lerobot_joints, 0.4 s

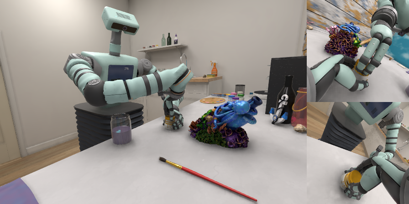R joints 77 35 -47 79 145 -122 -40, 501 -57 58, 0 0 -100, -77 64 0, 34, tips 11 15 104, 17 61 105, 2 63 105. L joints 52 40 -62 109 4 -30 142, 503 -57 21, 0 -94 -35, -100 0 -1, 36, tips 14 -15 104, 18 -62 105, 3 -64 105. Torso joints 140. Camera 847 -603 254, -61 77 -20, 79 61 -4
{"right_j1.pos": 77.3, "right_j2.pos": 34.6, "right_j3.pos": -47.2, "right_j4.pos": 79.2, "right_j5.pos": 145.1, "right_j6.pos": -121.6, "right_j7.pos": -39.8, "right_grip.pos": 42, "right_thumb_x.pos": 11.2, "right_thumb_y.pos": 15.2, "right_thumb_z.pos": 104.1, "right_index_x.pos": 17.0, "right_index_y.pos": 61.3, "right_index_z.pos": 105.2, "right_middle_x.pos": 2.3, "right_middle_y.pos": 62.6, "right_middle_z.pos": 105.0, "left_j1.pos": 52.4, "left_j2.pos": 40.4, "left_j3.pos": -61.9, "left_j4.pos": 109.5, "left_j5.pos": 3.7, "left_j6.pos": -30.2, "left_j7.pos": 142.1, "left_grip.pos": 44, "left_thumb_x.pos": 13.7, "left_thumb_y.pos": -14.7, "left_thumb_z.pos": 104.2, "left_index_x.pos": 18.5, "left_index_y.pos": -62.0, "left_index_z.pos": 105.1, "left_middle_x.pos": 3.2, "left_middle_y.pos": -64.1, "left_middle_z.pos": 105.1, "t1.pos": 139.9}

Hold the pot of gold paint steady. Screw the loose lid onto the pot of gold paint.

{"right_j1.pos": 77.1, "right_j2.pos": 34.5, "right_j3.pos": -47.0, "right_j4.pos": 79.3, "right_j5.pos": 144.4, "right_j6.pos": -121.3, "right_j7.pos": -39.9, "right_grip.pos": 24, "right_thumb_x.pos": 14.1, "right_thumb_y.pos": 46.5, "right_thumb_z.pos": 93.4, "right_index_x.pos": 16.7, "right_index_y.pos": 41.3, "right_index_z.pos": 99.4, "right_middle_x.pos": 4.1, "right_middle_y.pos": 50.1, "right_middle_z.pos": 101.5, "left_j1.pos": 52.5, "left_j2.pos": 40.4, "left_j3.pos": -62.0, "left_j4.pos": 109.3, "left_j5.pos": 4.0, "left_j6.pos": -30.3, "left_j7.pos": 142.1, "left_grip.pos": 26, "left_thumb_x.pos": 15.7, "left_thumb_y.pos": -47.7, "left_thumb_z.pos": 93.2, "left_index_x.pos": 16.5, "left_index_y.pos": -39.0, "left_index_z.pos": 98.1, "left_middle_x.pos": 4.2, "left_middle_y.pos": -49.1, "left_middle_z.pos": 101.1, "t1.pos": 139.5}
